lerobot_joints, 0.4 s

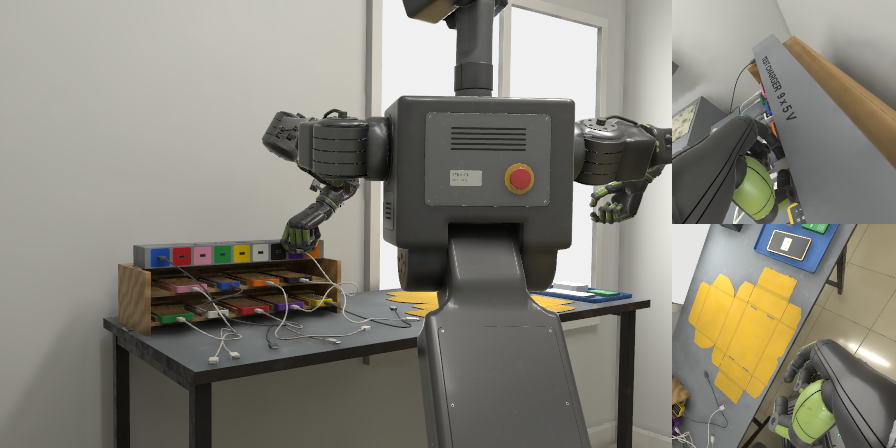R joints 118 79 -117 76 -51 76 -121, 471 -420 265, -3 91 -42, 55 -33 -77, 8, tips 17 30 107, 18 64 108, 6 44 74, -10 40 66, -21 39 59. L joints 101 20 -122 61 -88 104 -21, 562 283 150, 10 9 -99, 53 -85 -2, 3, tips 16 -34 106, 19 -60 109, 6 -45 62, -10 -43 56, -22 -42 51. Torso joints 423. Base. Camera -1056 301 303, 100 -7 -5, -7 -100 1
{"right_j1.pos": 118.3, "right_j2.pos": 78.7, "right_j3.pos": -117.3, "right_j4.pos": 76.4, "right_j5.pos": -50.8, "right_j6.pos": 75.7, "right_j7.pos": -121.0, "right_grip.pos": 9, "right_thumb_x.pos": 17.3, "right_thumb_y.pos": 30.2, "right_thumb_z.pos": 106.6, "right_index_x.pos": 18.0, "right_index_y.pos": 63.7, "right_index_z.pos": 107.6, "right_middle_x.pos": 5.8, "right_middle_y.pos": 43.6, "right_middle_z.pos": 74.5, "right_ring_x.pos": -9.8, "right_ring_y.pos": 40.0, "right_ring_z.pos": 66.2, "right_little_x.pos": -21.4, "right_little_y.pos": 39.0, "right_little_z.pos": 59.3, "left_j1.pos": 100.6, "left_j2.pos": 20.2, "left_j3.pos": -121.6, "left_j4.pos": 60.9, "left_j5.pos": -87.6, "left_j6.pos": 104.3, "left_j7.pos": -20.5, "left_grip.pos": 3, "left_thumb_x.pos": 15.5, "left_thumb_y.pos": -34.3, "left_thumb_z.pos": 105.9, "left_index_x.pos": 19.0, "left_index_y.pos": -60.1, "left_index_z.pos": 108.8, "left_middle_x.pos": 6.2, "left_middle_y.pos": -44.6, "left_middle_z.pos": 62.5, "left_ring_x.pos": -9.8, "left_ring_y.pos": -43.4, "left_ring_z.pos": 55.9, "left_little_x.pos": -21.8, "left_little_y.pos": -42.1, "left_little_z.pos": 50.8, "t1.pos": 422.5, "forward.pos": 0.0, "left.pos": 0.0, "turn_left.pos": 0.0}

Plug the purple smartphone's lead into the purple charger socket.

{"right_j1.pos": 118.3, "right_j2.pos": 78.8, "right_j3.pos": -117.3, "right_j4.pos": 76.4, "right_j5.pos": -50.8, "right_j6.pos": 75.7, "right_j7.pos": -120.9, "right_grip.pos": 9, "right_thumb_x.pos": 17.3, "right_thumb_y.pos": 30.1, "right_thumb_z.pos": 106.6, "right_index_x.pos": 17.5, "right_index_y.pos": 63.2, "right_index_z.pos": 107.7, "right_middle_x.pos": 5.7, "right_middle_y.pos": 43.8, "right_middle_z.pos": 74.8, "right_ring_x.pos": -9.9, "right_ring_y.pos": 40.0, "right_ring_z.pos": 66.3, "right_little_x.pos": -20.9, "right_little_y.pos": 39.2, "right_little_z.pos": 59.1, "left_j1.pos": 100.6, "left_j2.pos": 20.3, "left_j3.pos": -121.6, "left_j4.pos": 61.3, "left_j5.pos": -87.5, "left_j6.pos": 104.3, "left_j7.pos": -20.4, "left_grip.pos": 16, "left_thumb_x.pos": 16.1, "left_thumb_y.pos": -24.8, "left_thumb_z.pos": 105.7, "left_index_x.pos": 17.4, "left_index_y.pos": -68.1, "left_index_z.pos": 107.6, "left_middle_x.pos": 6.3, "left_middle_y.pos": -42.6, "left_middle_z.pos": 69.5, "left_ring_x.pos": -9.8, "left_ring_y.pos": -42.4, "left_ring_z.pos": 58.9, "left_little_x.pos": -21.8, "left_little_y.pos": -41.1, "left_little_z.pos": 53.8, "t1.pos": 422.5, "forward.pos": -0.2, "left.pos": 0.0, "turn_left.pos": 0.0}
